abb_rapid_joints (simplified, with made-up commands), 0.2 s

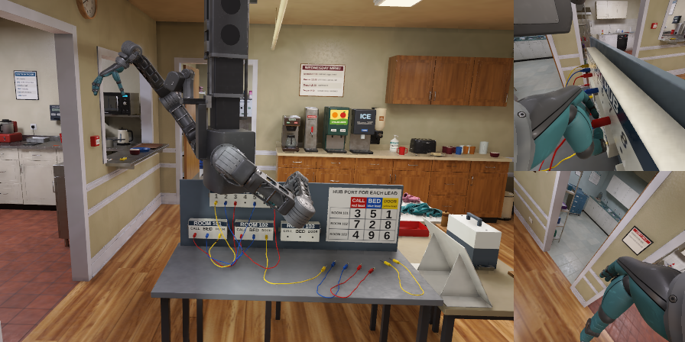R joints 152 44 -101 81 -74 99 -143, 470 -253 809, 0 0 -100, 100 0 0, 96, tips 15 -12 123, 21 106 124, 4 106 125, -13 107 122. L joints -50 24 -113 103 -95 -77 104, -297 -98 257, -17 -47 -87, -95 32 0, 10, tips 14 -30 106, 17 -65 108, 6 -45 64, -10 -43 57. Torso joints 483. Base. Camera 468 1631 812, -35 -92 -19, -93 35 3
T_ROB_R: MoveAbsJ [151.6,43.8,-101.3,81.0,-73.5,98.6,-143.3], v10, fine, tool0;
T_ROB_R: g_MoveTo 96.0;
T_ROB_R: Set_thumb [14.9,-12.0,123.1];
T_ROB_R: Set_index [21.1,105.7,124.2];
T_ROB_R: Set_middle [3.9,106.3,125.3];
T_ROB_R: Set_ring [-12.5,106.7,121.6];
T_ROB_L: MoveAbsJ [-50.2,23.9,-113.1,102.7,-95.0,-76.9,104.2], v10, fine, tool0;
T_ROB_L: g_MoveTo 9.9;
T_ROB_L: Set_thumb [13.9,-30.0,105.7];
T_ROB_L: Set_index [17.4,-65.4,108.2];
T_ROB_L: Set_middle [6.4,-44.5,64.1];
T_ROB_L: Set_ring [-10.0,-43.0,57.2];
Set_torso [482.8];
Set_base [0.0,0.0,0.0];

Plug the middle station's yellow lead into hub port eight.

T_ROB_L: MoveAbsJ [-50.2,24.0,-113.2,102.8,-95.1,-76.9,104.2], v10, fine, tool0;
T_ROB_L: g_MoveTo 10.3;
T_ROB_L: Set_thumb [16.5,-29.0,106.2];
T_ROB_L: Set_index [17.5,-64.6,108.1];
T_ROB_L: Set_middle [6.4,-43.0,71.3];
T_ROB_L: Set_ring [-10.0,-42.1,62.2];
Set_base [-0.1,-0.2,0.0];
